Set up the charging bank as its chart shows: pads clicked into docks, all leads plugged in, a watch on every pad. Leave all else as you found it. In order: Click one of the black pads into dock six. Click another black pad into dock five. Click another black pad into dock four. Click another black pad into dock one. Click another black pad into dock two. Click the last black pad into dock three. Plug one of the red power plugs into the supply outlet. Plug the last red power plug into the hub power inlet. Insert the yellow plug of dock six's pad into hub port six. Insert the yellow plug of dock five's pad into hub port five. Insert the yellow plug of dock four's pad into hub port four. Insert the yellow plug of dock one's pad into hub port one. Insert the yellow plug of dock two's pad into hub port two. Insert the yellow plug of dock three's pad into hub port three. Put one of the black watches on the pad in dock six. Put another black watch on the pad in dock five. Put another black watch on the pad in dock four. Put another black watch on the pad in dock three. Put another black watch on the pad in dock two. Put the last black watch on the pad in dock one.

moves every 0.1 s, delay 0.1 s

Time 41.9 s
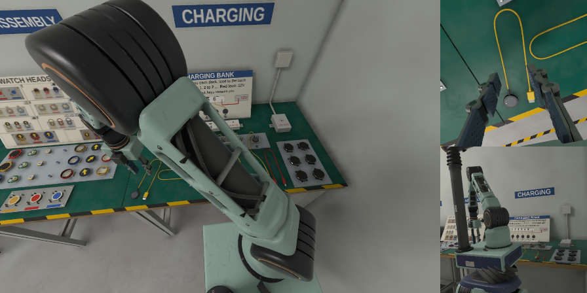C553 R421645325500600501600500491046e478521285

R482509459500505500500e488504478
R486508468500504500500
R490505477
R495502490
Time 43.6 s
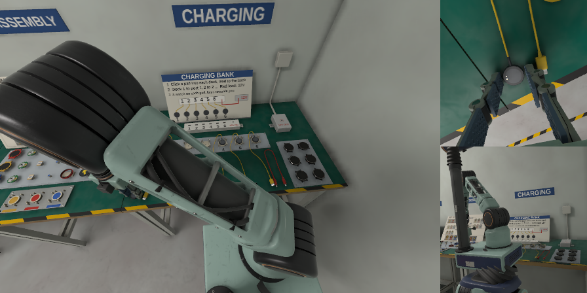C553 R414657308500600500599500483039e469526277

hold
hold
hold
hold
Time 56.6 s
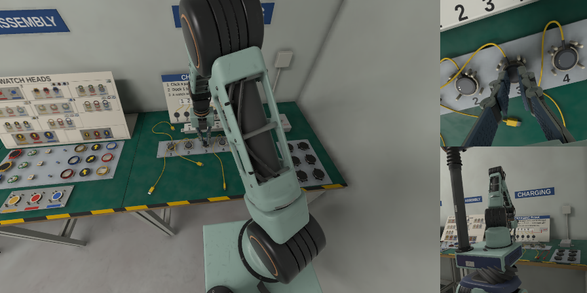C553 R483653372500600500600500509013e501522312

R500503500
R500506500
R501507499
R501506499
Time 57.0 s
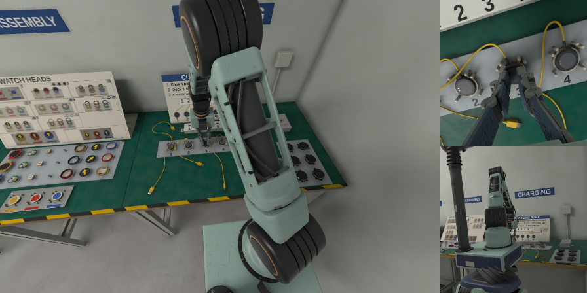C553 R483654373500600500600500509014e501522312

R501508498
R501511498
hold
hold
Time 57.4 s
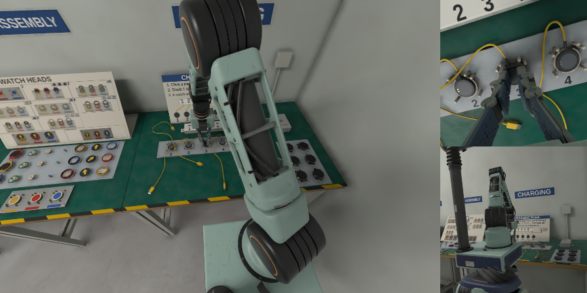C553 R483654373499600501600500509013e500523313

R501502499
R501492499499500500534
R503476498499500500500
R508465496498500500500
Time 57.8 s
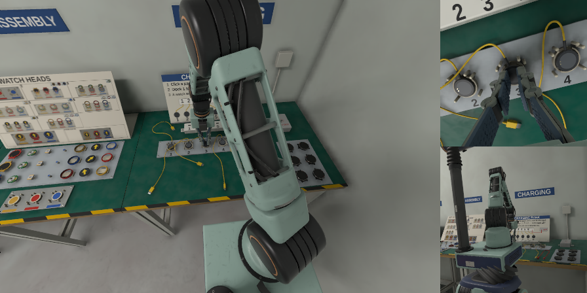C553 R483653372500600500600500509014e501522312

R521470489494501500500
R535479482490501499500
R542486478488500499500
R543488477487500499500
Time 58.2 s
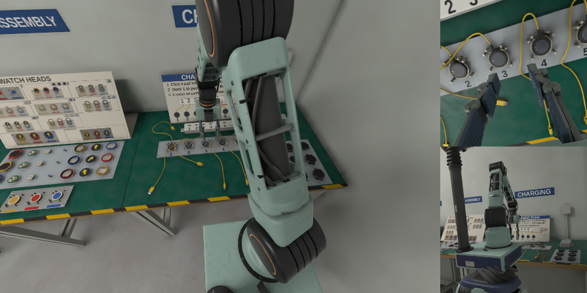C553 R492641368500600492600501508047e508516307

R544489476486501499500
R544491476487501499500
R544494475487501499500
R545496475486501499500
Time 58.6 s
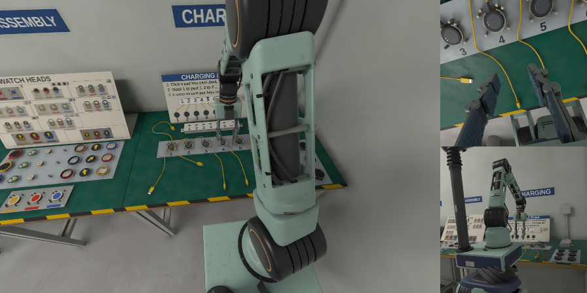C553 R511636357501596474600501507047e516514307

R546499476486500498500
R546502476486500498500
R545505475486501498500e508511517
R544508476487501499500
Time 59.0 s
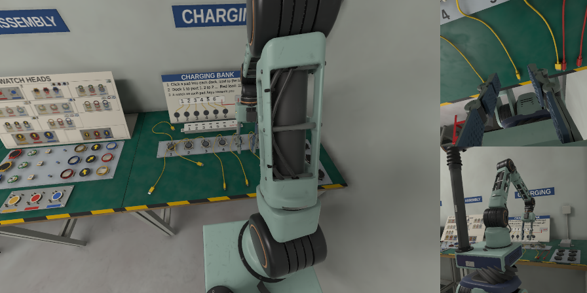C553 R531635346501589455600502506047e522516312

R543511477487500499500
R544513477487500498500
R543515477487500498500
R542516477488500498500
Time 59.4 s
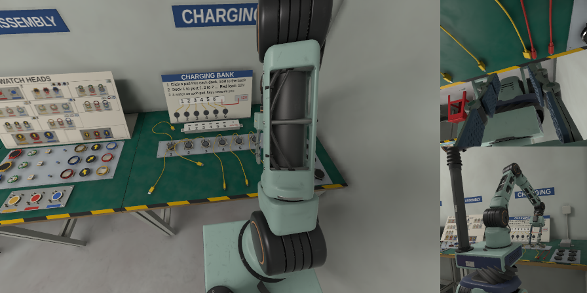C553 R550639336502579438600501505047e527522321

R540517479489500498500
R535518480490500499500
R524519487493500499500
R512518493496500499500
